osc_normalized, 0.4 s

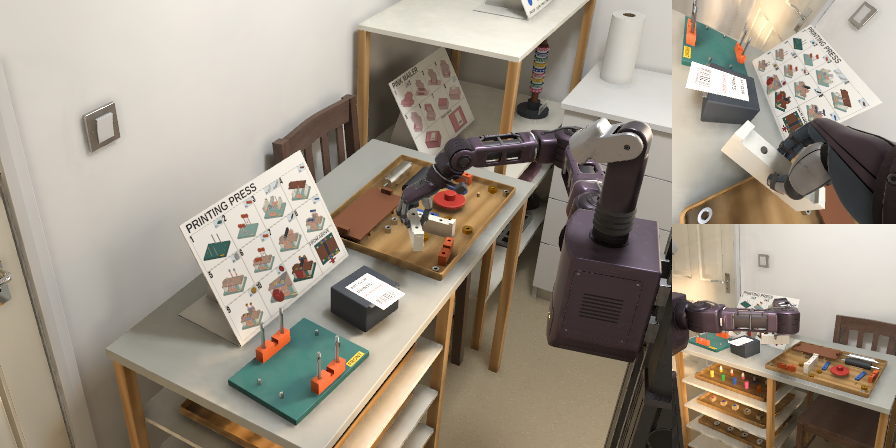R 459 -330 145, 0 0 -100, 93 36 0, 19, tips 13 23 104, 19 54 106, 5 55 105, -9 36 47, -18 35 43. Base. Camera 171 1197 1153, 25 -80 -55, -95 -31 0

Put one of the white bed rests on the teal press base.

[0.027, 0.069, -0.011, 0.000, 0.000, 0.009, 0.90, 0.000, 0.000, 0.000, 0.000, 0.000, 0.000, 0.000, 0.000, 0.000, 0.000, 0.000, 0.000, 0.000, 0.000, 0.000, 0.000, 0.000, 0.000]
